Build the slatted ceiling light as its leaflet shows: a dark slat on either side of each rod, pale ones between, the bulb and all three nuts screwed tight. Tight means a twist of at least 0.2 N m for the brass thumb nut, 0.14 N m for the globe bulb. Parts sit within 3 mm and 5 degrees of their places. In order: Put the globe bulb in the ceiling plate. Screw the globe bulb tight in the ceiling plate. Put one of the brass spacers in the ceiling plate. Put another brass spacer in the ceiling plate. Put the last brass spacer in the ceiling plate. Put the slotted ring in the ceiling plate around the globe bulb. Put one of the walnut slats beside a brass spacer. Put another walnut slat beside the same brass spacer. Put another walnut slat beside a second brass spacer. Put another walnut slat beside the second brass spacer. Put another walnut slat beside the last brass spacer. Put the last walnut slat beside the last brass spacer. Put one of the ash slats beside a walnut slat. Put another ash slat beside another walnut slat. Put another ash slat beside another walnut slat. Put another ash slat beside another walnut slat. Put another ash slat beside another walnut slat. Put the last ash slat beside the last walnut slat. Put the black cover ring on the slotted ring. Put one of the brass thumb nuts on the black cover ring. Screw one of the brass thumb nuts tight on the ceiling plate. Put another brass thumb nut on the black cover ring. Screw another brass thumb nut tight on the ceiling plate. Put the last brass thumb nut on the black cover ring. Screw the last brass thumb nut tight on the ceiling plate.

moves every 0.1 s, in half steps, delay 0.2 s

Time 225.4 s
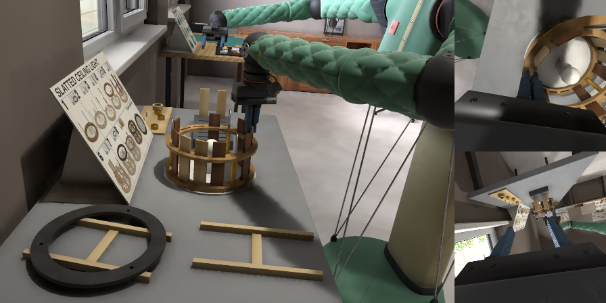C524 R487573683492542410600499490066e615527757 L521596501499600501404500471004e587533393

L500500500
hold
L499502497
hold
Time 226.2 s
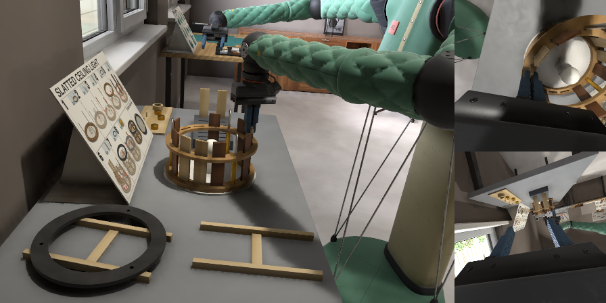C524 R487573683492542410600499490066e615527757 L521596501500600500404500471004e587533393

L504502499
L502502501
hold
hold
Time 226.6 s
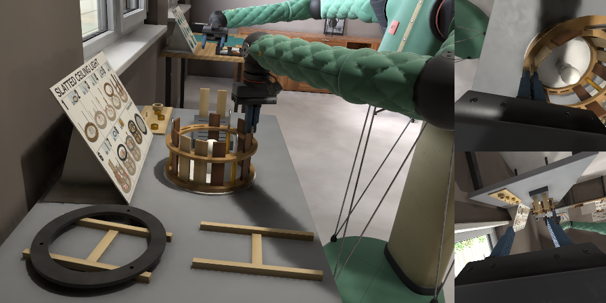C524 R487573683492542410600499490066e615527757 L521596501499600500404499471004e587533393

L501504498
hold
hold
hold
L503502499
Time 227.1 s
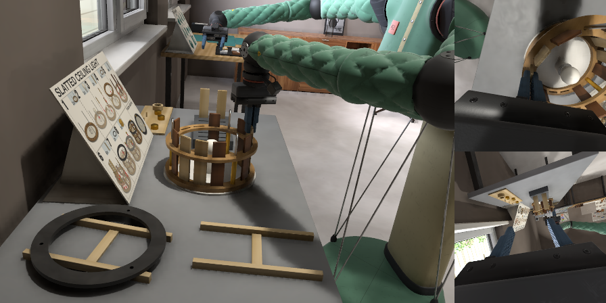C524 R487573683492542410600499490066e614527757 L521596501500600500404500471004e587533393

L503500499
L501500496
hold
L504500495
L505500498
L504500499
L504500501
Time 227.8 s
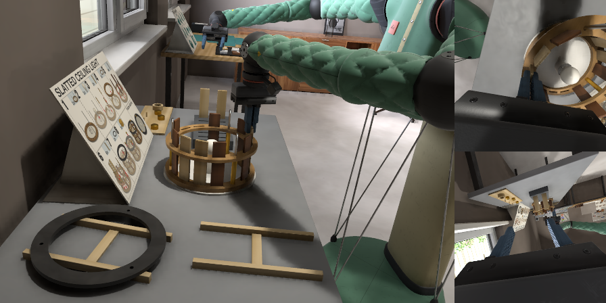C524 R487573683492542410600499490066e615527757 L521596501500600501404500471004e587533393

L502500501
L499500502
L498500499
hold
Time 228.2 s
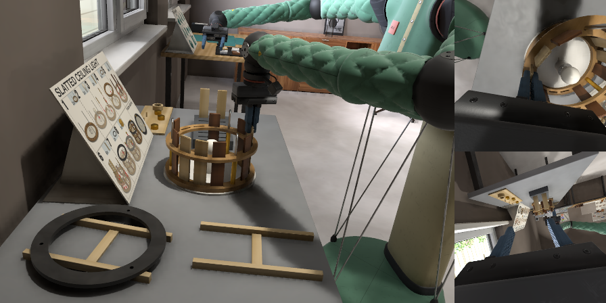C524 R487573683492542410600499490066e615527757 L521596501499600500404499471004e587533393

L499502496
hold
L504502495
L506502496
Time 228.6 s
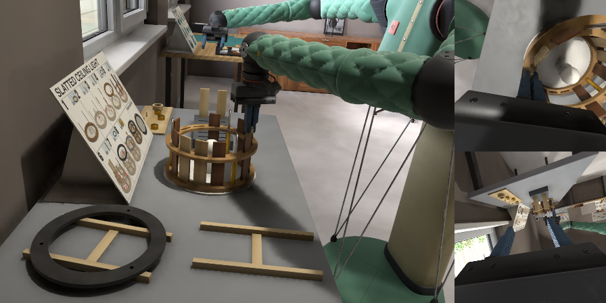C524 R487573683492542410600499490066e615527757 L521596501500600500404500471004e587533394

L507502498
L504502499
L504502501
L501502503
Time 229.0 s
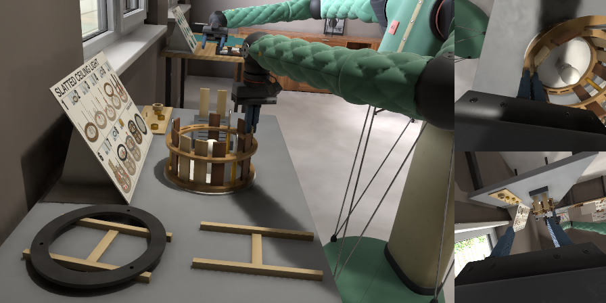C524 R487573683492542410600499490066e615527757 L521597501499600501404499471004e587533393

L499502502
L498502499
L499502497
L499502496
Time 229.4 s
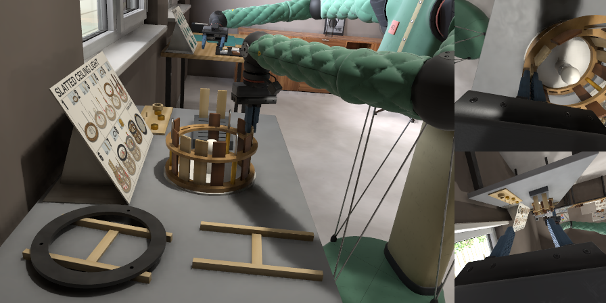C524 R487573683492542410600499490066e614527757 L521596501500600500404500471004e587533394

L503504497
hold
hold
L503504499
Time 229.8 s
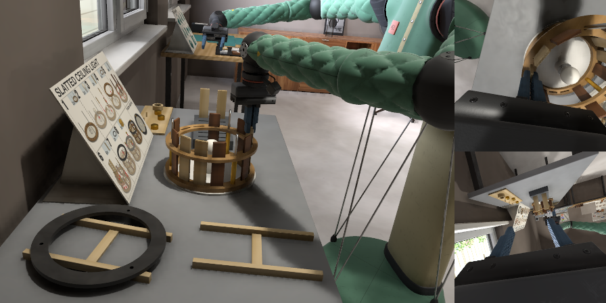C524 R487573683492542410600499490066e614527757 L521597501500600500404500471004e587533393

hold
hold
L503502499
L503500499500500500516
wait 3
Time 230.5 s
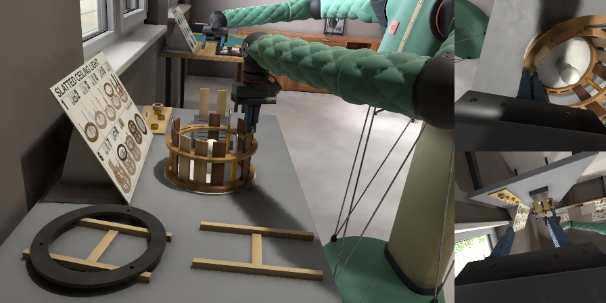C524 R487573683492542410600499490066e614527757 L521597501500600500404500471004e587533393

L503492499
L503476499
L503454499
L498428506500496500500e483474506
